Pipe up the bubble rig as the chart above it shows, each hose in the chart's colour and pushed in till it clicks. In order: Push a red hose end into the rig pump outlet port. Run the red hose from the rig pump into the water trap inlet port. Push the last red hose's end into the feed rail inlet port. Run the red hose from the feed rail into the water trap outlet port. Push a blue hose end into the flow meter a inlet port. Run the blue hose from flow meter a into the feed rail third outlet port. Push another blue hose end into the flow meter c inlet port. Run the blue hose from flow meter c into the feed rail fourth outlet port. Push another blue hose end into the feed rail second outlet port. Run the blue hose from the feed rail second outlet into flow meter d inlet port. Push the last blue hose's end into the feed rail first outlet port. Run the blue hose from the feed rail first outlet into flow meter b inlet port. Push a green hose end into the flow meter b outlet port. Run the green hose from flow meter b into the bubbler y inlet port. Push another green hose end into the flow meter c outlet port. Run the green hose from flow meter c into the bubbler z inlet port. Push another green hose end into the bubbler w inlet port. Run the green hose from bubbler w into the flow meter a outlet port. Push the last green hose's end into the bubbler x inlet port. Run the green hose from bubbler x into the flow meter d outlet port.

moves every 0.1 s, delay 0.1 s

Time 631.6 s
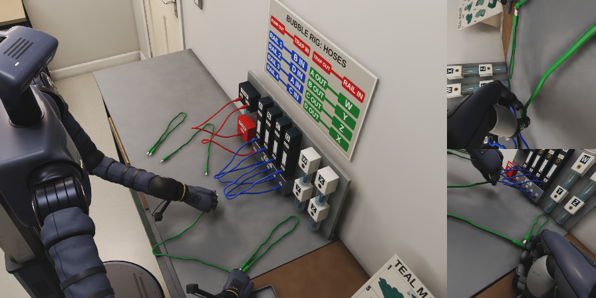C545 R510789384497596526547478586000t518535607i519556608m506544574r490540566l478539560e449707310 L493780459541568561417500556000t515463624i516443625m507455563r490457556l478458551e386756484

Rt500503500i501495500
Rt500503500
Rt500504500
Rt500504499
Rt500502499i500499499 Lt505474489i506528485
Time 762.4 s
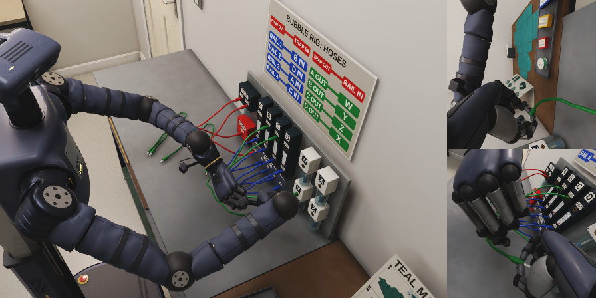C545 R531749423484599500499500600000t518535606i519555608m507545563r490543556l478542551e476721362 L518737427573568501499500600012t515472624i515434625m507457574r490460566l478461560e436718512

R499500520500496500500 L499500518500496500500 B500500477
R499500521500496500500 L499500519500496500500 B500500477
R500499523501496500500 L499499520500496500500 B500500477
R500499524500496500500 L499499522500496500500 B500500477
R499500525500495500500 L499500522500496500500 B500500476
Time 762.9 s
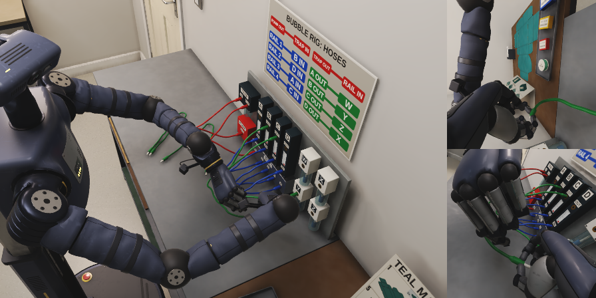C545 R531749421484599500501500600000t518535606i519555608m507545563r490543556l478542551e474718362 L518737426573568499501500600012t515472624i515434625m507457574r490460566l478461560e440718513

R499500525500495499500 L499500522500495500500 B500500477
R500500524500496500500 L499500522500495500500 B500500478
R500499524500496500500 L498500522500496500500 B500500479
R500500524500496500500 L499500521500496500500 B500500481
R499500523500496499500 L499500520500496500500 B500500483
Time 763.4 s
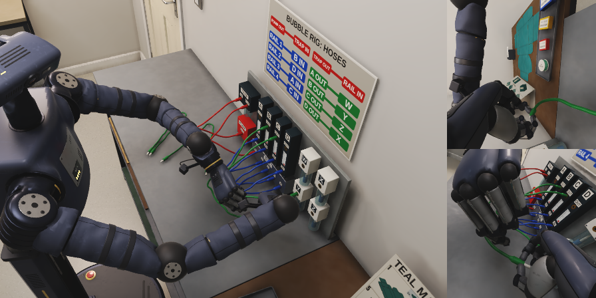C545 R531749421484599500501500600000t518535606i519555608m507545563r490543556l478542551e472714364 L518737426573568499501500600012t515472624i515434625m507457574r490460566l478461560e443719515

R499500521500496500500 L499500519500496500500 B500500485
R500499518500496500500 L499500516500496500500 B500500486
R500499516500497500500 L499500514500497500500 B500500489
R499500514500498500500 L499500512500498500500 B500500491
R500500512500498500500 L500499511500498500500 B500500494
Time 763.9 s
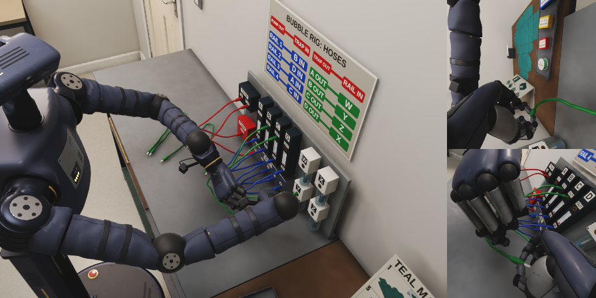C545 R531749423484599500499500600000t518535606i519555608m507545563r490543556l478542551e471710369 L517737428573568500499500600012t515472624i515434625m507457574r490460566l478461560e444719518

R500500510 L500499509500498500500
R500500508500498500500 L500500508
R499499507 L499501506500499500500
R499499505 L499500503500499500500
L499500501
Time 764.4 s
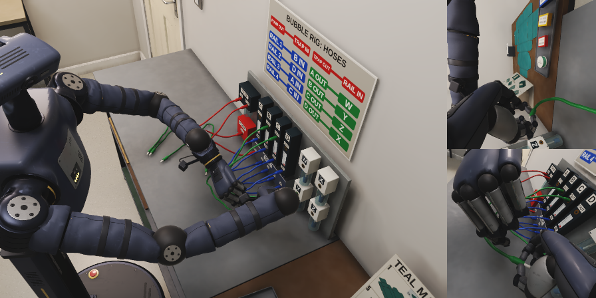C545 R531749427484599499497500600000t518535606i519555608m507545563r490543556l478542551e471708372 L517737431573568501498501600012t515472624i515434625m507457574r490460566l478461560e444719520

hold
L500500500
hold
hold
L502503497500500498500
L506507494500500496500
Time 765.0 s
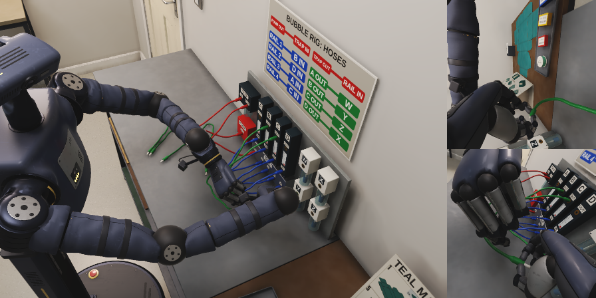C545 R531749427484599499497500600000t518535606i519555608m507545563r490543556l478542551e471708372 L517737431573568502497500600012t515472624i515434625m507457574r490460566l478461560e443719520

L510512490500500494500
L513514488501500493500
L513516491501500494500
L511515495500500496500
L507511498
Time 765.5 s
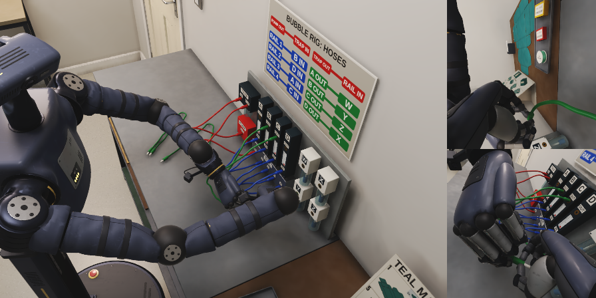C545 R531749427484599499497500600000t518535606i519555608m507545563r490543556l478542551e471708372 L523743427579561503497500600012t515472624i515434625m507457574r490460566l478461560e443724515

L503507500
L501503500
hold
hold
hold
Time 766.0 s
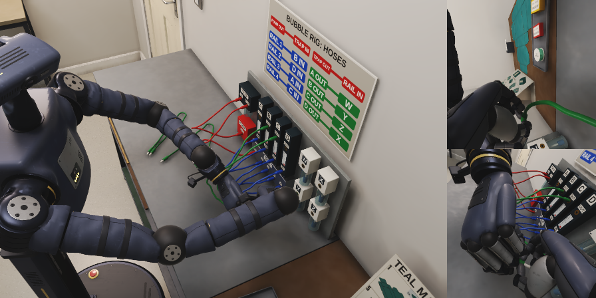C545 R531749427484599499497500600000t518535606i519555608m507545563r490543556l478542551e471708372 L525746426580560502497500600012t515472624i515434625m507457574r490460566l478461560e443725514

Lt500495500i500505500
hold
Lt500495500i500506500
Lt500495500i501506500
Lt500495500i501506500
Lt500497500i501503500
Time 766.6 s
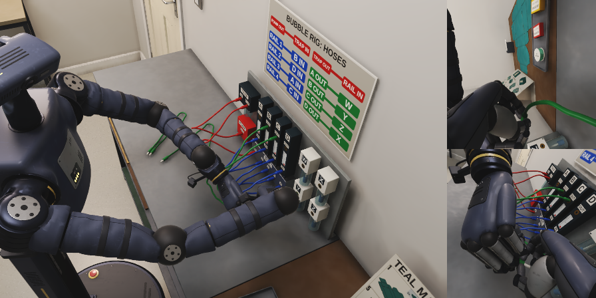C545 R531749427484599499497500600000t518535606i519555608m507545563r490543556l478542551e471708372 L525746426580560502497500600002t515466625i516441626m507457574r490460566l478461560e443725514

Lt500496498i501505498
Lt500491497i501509496m500500497r500500497l501500498
Lt500490496i501510496
L500500500t501490497i502510497m500500497r500500497l501500497
Lt501490497m500500497r500500497
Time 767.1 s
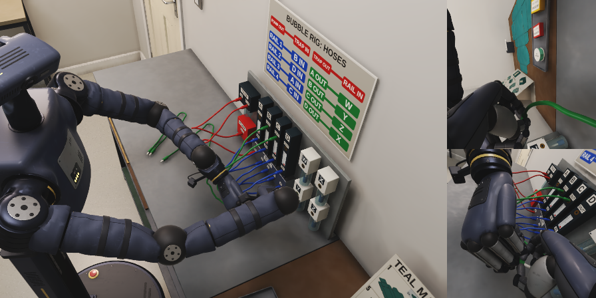C545 R531749427484599499497500600000t518535606i519555608m507545563r490543556l478542551e471708372 L525746426580560502497500600000t515465624i516443625m507457572r490460564l479461558e443725514

Lm500500497l501500498
Li501510496m500500497r500500497l500500498
hold
Lm500500497r500499497l500500498
hold
Lm500500497r500499498l500499498
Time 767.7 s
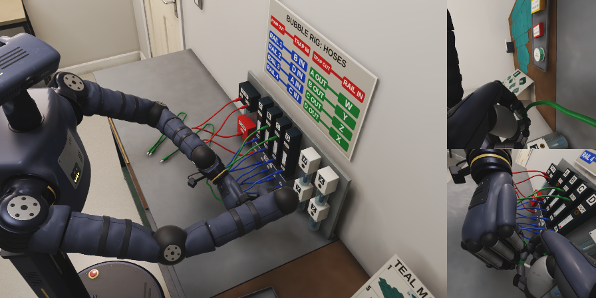C545 R531749427484599499497500600000t518535606i519555608m507545563r490543556l478542551e471708372 L525746426580560502497500600000t515465624i516443625m507456566r490459558l479460554e443725514

Lt502483494i503516494m500499498r500499499
Lt503475490i505525489l500499499
Lt503474489i504525488r500499499l500499499
hold
Li505525488m500500499r499499499l500499499
hold
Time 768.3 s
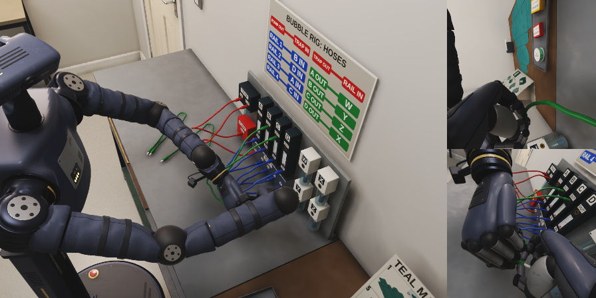C545 R531749427484599499497500600000t518535606i519555608m507545563r490543556l478542551e471708372 L525746426580560502497500600000t516464624i517443625m507455564r490458556l478459551e443725514

hold
Rt501507497i502492495
Rt500499500i500499500
Rt500498500i500501500
Rt500498500i499503500
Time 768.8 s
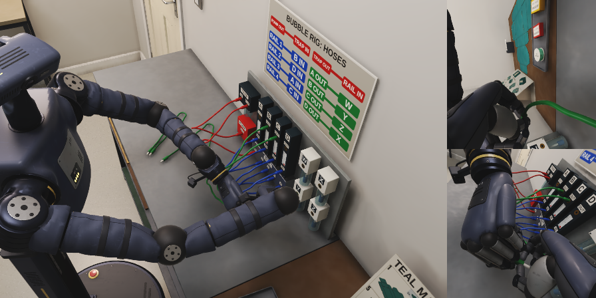C545 R531749427484599499497500600002t518534607i519556609m507545563r490543556l478542551e471708372 L525746426580560502497500600000t515464624i516443625m507455563r489457556l478458551e443725514

Rt500496501i500503499
Rt500493500i499509499m500499503r500499502l500499501
Rt499494500i498510499m500499506r500497503l500498505
Rt500499499m500500506r500498506l500499504 Lt503478491i504522490
Ri500501500m500500506r500499504l500499503 Lt502486495i502514495m500499499r500499499
